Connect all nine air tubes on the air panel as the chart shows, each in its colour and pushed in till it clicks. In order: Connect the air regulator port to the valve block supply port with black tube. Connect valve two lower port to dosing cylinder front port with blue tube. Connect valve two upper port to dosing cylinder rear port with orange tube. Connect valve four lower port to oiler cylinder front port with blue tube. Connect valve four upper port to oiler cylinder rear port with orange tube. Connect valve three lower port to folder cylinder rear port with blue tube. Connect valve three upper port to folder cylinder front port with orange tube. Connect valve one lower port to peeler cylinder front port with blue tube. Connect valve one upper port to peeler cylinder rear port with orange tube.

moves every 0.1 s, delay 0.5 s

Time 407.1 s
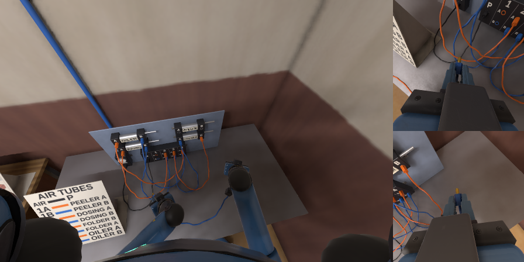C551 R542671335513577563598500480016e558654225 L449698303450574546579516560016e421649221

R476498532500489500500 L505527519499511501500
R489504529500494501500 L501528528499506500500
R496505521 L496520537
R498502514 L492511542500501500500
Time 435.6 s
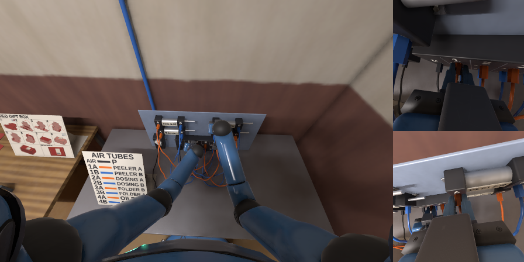C551 R526667386502577564600499497016e544648275 L486714388479574564595531495016e465645283

R499493488 L503490487
R499489480 L505484478
R499486474 L505480469
R499488473 L504482462500500500500
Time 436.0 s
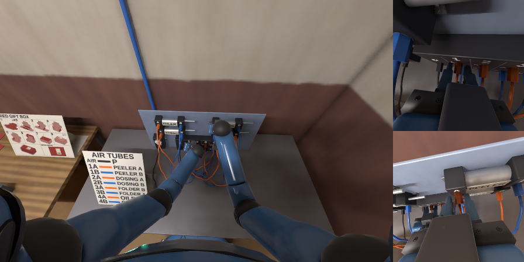C551 R526667386502577564600499497027e544648275 L487714389479574564595531495027e465645283

R499493476 L503487457
R499497481 L502492455
R499500483 L502494455
R500501483 L502495455
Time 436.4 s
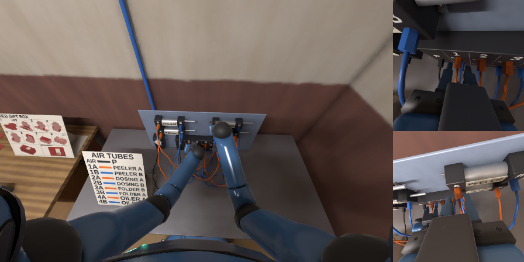C552 R526665381502577564600500497027e545649271 L488710383479574564595531495027e463648276

R500500483 L501495454
R500500482 L501494453
R499500481 L501494453
R498499479 L500487458
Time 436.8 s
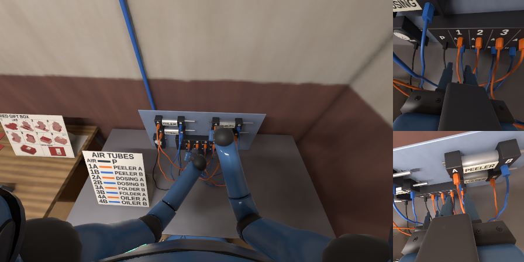C551 R526661371502576564600499497027e546652265 L489704365479574564595531495027e457654261

R498497475 L497476465500500499500
R499496470500499501500 L493465475501500497500
R501495466501497501500 L489457488501501496500
R505496462502495500504 L485454498502502493504
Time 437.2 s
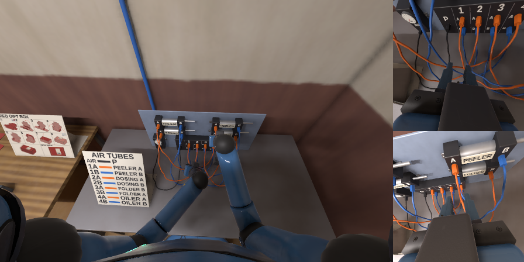C551 R526661363502577564600500497027e547654258 L490701344479574564595531495027e448656247

R509498457504493500500 L481454502504503489500
R513501457505491500535 L477458501505504487535
R515506460506489500500 L472464499505504487500
R513509469506490501540 L473473497505503488534
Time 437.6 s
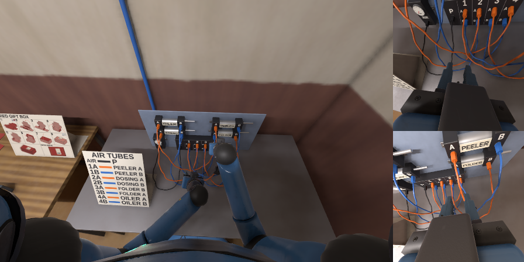C551 R525660351501576564600500498027e550655249 L489691328481574565596529495027e439655239

R510508479504493501533 L478482496504502491500
R506506489503496500500 L486490498502501494500
hold
L499500501
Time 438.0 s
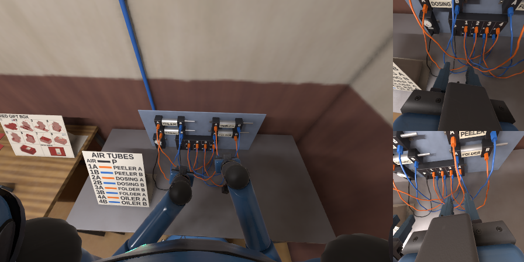C551 R529660333494573568600500508033e558655228 L481671328496573569599514491046e433654230

L500500501
hold
R494499500499497501500 L494499501500499500500
R483497501498493503500 L485497504499497500500
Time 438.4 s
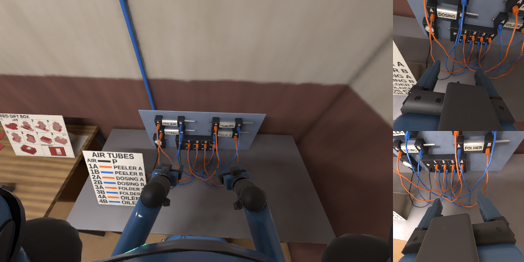C551 R533663323486568572598500520080e563650209 L471662327509569572599500488080e432651218

R474495503497489504500 L475495509498496500500
R466494506497485505500 L468495514497495500500
R461495508497484505500 L464495515497494500500
R460495508496484505500 L462495513497493500500
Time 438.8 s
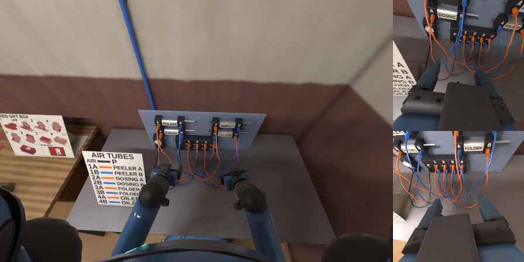C551 R533663323486568572598500520080e563649208 L471662326509569572599500488080e432650217

R459495507496483506496 L459495509497493500500
R459496507496483506500 L458496505497494500500
R458497508496484506489 L457497501498494500500
R457498509496484506500 L455498497498494500500
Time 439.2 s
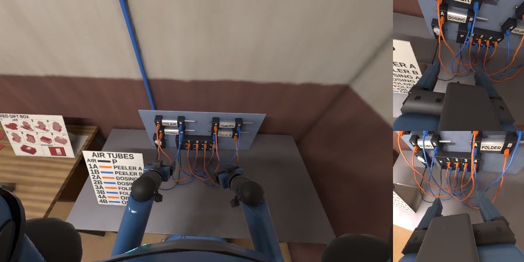C551 R523661325470569566593506535080e561652216 L461661331505571571600499493080e439652219

R456499510496484506494 L454499495497494500500
R455500512497484506500 L453499496497494500500
R454501513497484506494 L451500496497494500500
R453502513496483506500 L449501494497493500500
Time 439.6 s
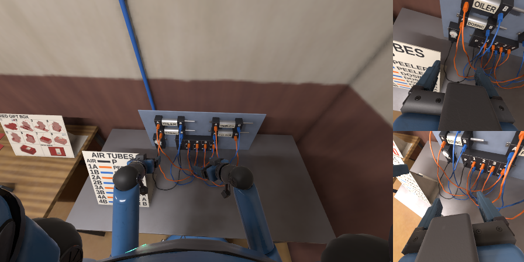C551 R507660327452569554583515554080e557655230 L445659334500573568600499502080e447653224

R453502513496483506493 L449501494497493500500
R453503513496484505500 L448501495497493500500
R452503511497484505494 L448502495496493500500
R452503510497484506500 L449502495496493500500
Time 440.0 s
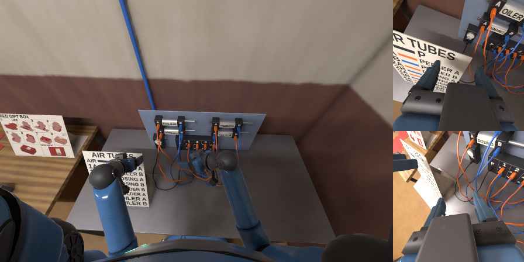C551 R485659333433566534563526573063e551655246 L422658333494576564599498511080e451655231

R453504509496485506500 L449502496496492500500
R454504507496485505500 L451502497496491500500
R461504505498487504500 L459501497496492500500
R472503503499491503500 L471501498497494500500
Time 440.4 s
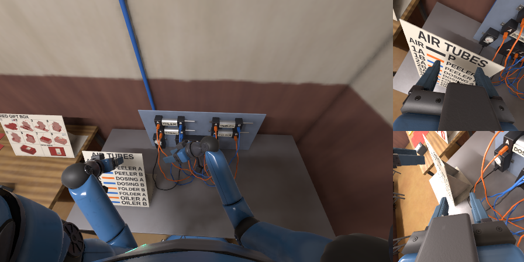C551 R463660338422561511539535585050e542652264 L399658330488579560598498521080e448656242

R484502501499495502500 L483500499498496501500
R494500500 L494499499
hold
hold
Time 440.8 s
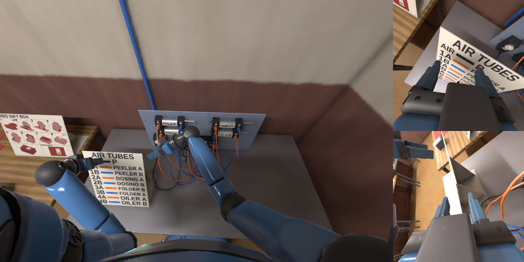C551 R445662342417555490518542589044e530643281 L380659329483582555595499531080e437655252

hold
hold
hold
R500501501 L499501501
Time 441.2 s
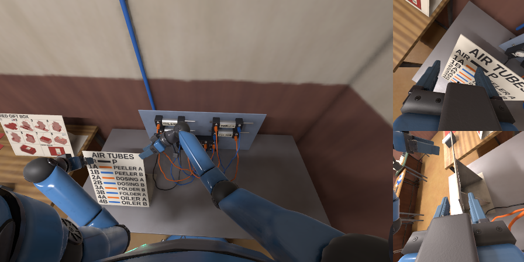C551 R434663343417551479504544590044e525637287 L368660328479584550592500538080e433654256

hold
hold
hold
R493504497
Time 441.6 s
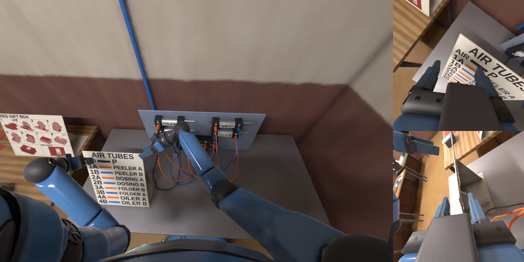C551 R434663343417551479505544590044e524637287 L368660328479584550592501538080e432654256

R485509494
R482511493
R482511494
R482510495
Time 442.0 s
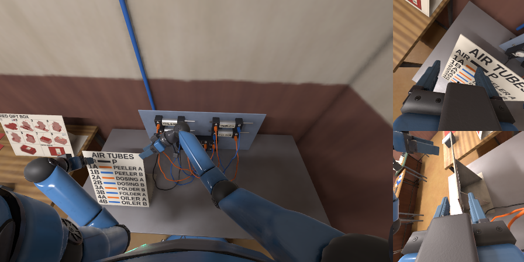C551 R434663343417551479505544590044e524637287 L368660328479584550592501538080e432654256

R483509496
R485509496
R488508497
R493504498
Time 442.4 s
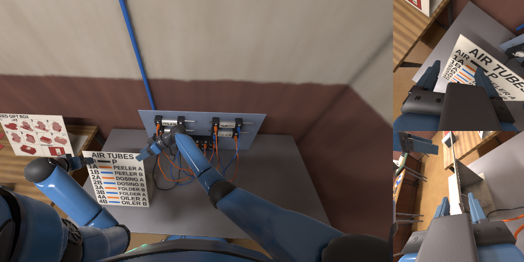C551 R429667341417551479505544590044e522636287 L368660328479584550592501538080e432654256

hold
hold
R501500500499500500460
R501500500499500500460
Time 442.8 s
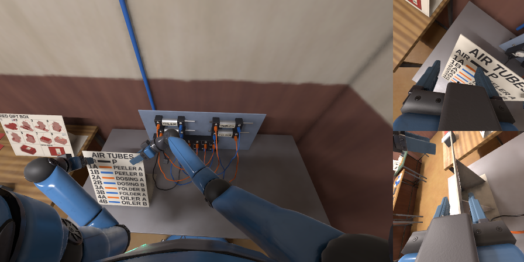C551 R422671339417551479505544590044e518633288 L368660328479584550592501538080e432654256

R500500500500500500460
hold
R500499499500500500461
hold
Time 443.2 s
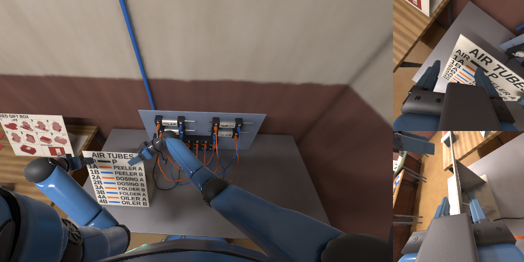C551 R419672339417551479505544590044e516632288 L368660328479584550592501538080e432654256

hold
hold
hold
hold
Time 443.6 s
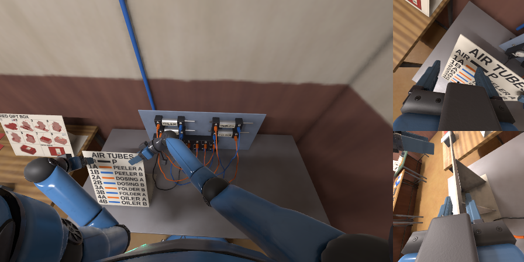C551 R419672339417551479505545589024e516632288 L368660328479584550592501538080e432654256

hold
hold
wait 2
R501499500
hold
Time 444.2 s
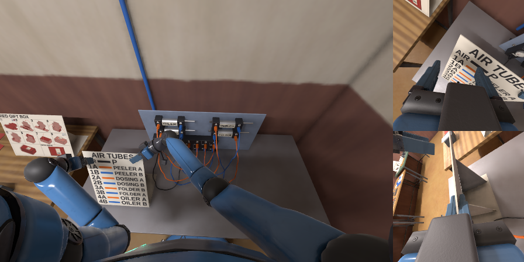C551 R419672339417551478505546589007e516632288 L368660328479584550592501538080e432654256

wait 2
R507500499
R515500497
R520500496
R520500496
R518500497
R514500497
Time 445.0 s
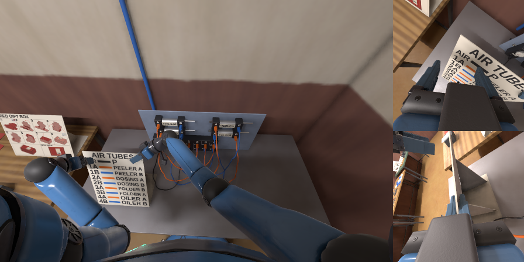C551 R419672338417551478505546589007e517632288 L368660328479584550592501538080e432654256

R507500498
R502500500
hold
hold
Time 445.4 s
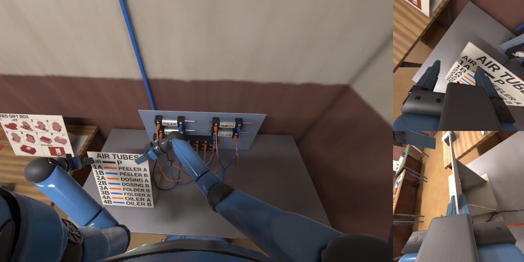C551 R427672337417551479505546589007e522637285 L368660328479584550592501538080e432654256

R500500500501500500537
hold
hold
hold
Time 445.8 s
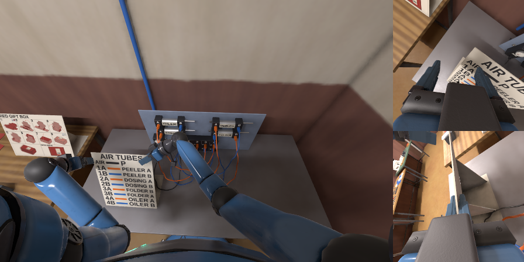C551 R431672336417551478505546589007e524639283 L368660328479584550592501538080e432654256

hold
hold
hold
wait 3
R502499500
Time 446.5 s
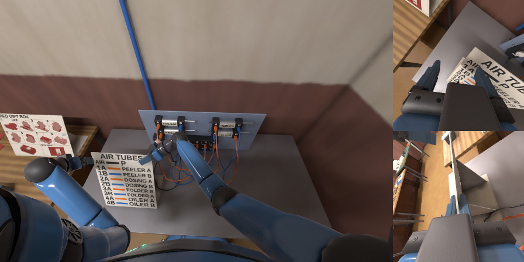C551 R431672337417551478505546589008e524639283 L368660328479584550592501538080e432654256

R510494502
R518489504
R523485505
R526484506
R529485504501502499500
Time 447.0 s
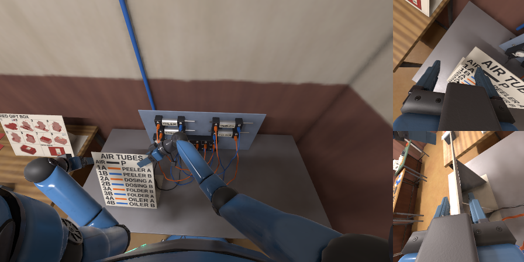C551 R431672337417551479505545589044e524639283 L368660328479584550592501538080e432654256

R531487500501505498500
R533489494502510497500
R536491489503515495500
R537493487503516495500
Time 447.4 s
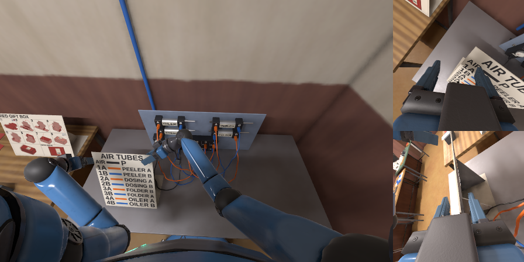C551 R438668338417551479505545589044e528641282 L368660328479584550592501538080e432654256

R535494488504516495497
R533495491504517494500
R532496494503517494495 L500500500
R531497495503516495500
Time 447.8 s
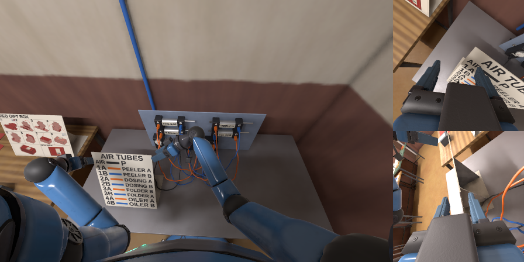C551 R452662338417554488514543589044e536646275 L368660328479584550592501538080e432654256

R530498495503516495500
R530498494503517494497
R530498494504517494494
R530498495504517494500
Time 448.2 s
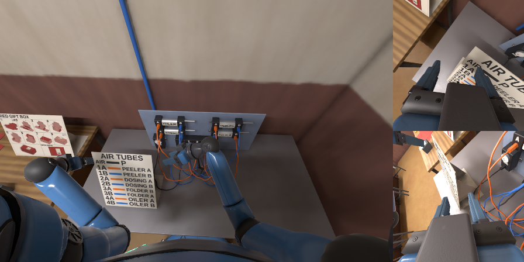C551 R467659334422561512540535584044e544653260 L368660328479584550592501538080e432654256

R530498495503517494508
R530499495503516494500
R531500495504516494523
R532500494504517494500
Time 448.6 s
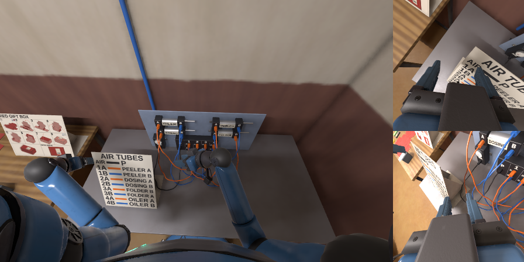C551 R480658331431566531560528574036e550655247 L368660328479584550592501538080e432654256

R533500493504517494516
R533500492503516495500
R532500492503516495510
R528500494503515495500
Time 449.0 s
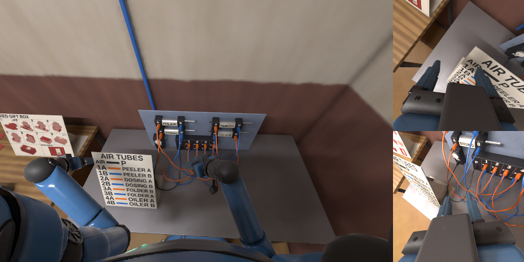C551 R495657329451569552582517555041e556656236 L368660328479584550592501538080e432654256

R523500495503512496500
R513500497501506497500
R504500499500502499500
hold
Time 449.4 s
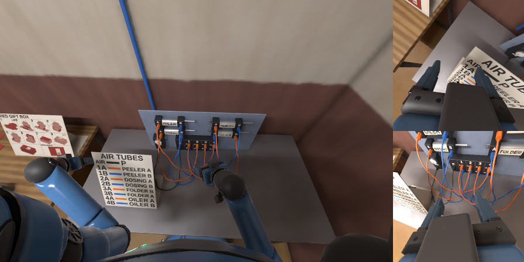C551 R510657326472569566594507533071e562654226 L368660328479584550592501538080e432654256

hold
hold
hold
hold
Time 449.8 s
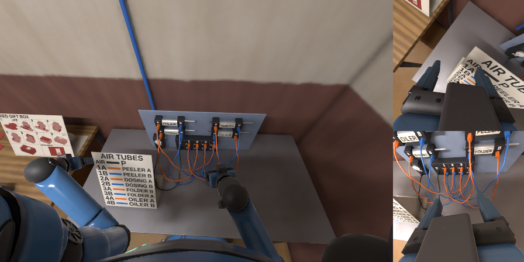C551 R520657323488568572599501516080e566653221 L368660328479584550592501538080e432654256

hold
hold
hold
R500500500
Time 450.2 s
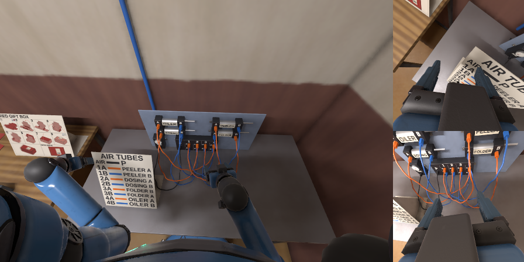C551 R520657323488568572599500516080e566653221 L368660328479584550592501538080e432654256

hold
R500500500
hold
hold
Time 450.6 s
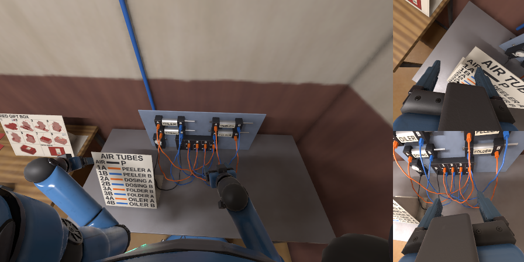C551 R520657323488568572599500516080e566653221 L368660328479584550592501538080e432654256

done
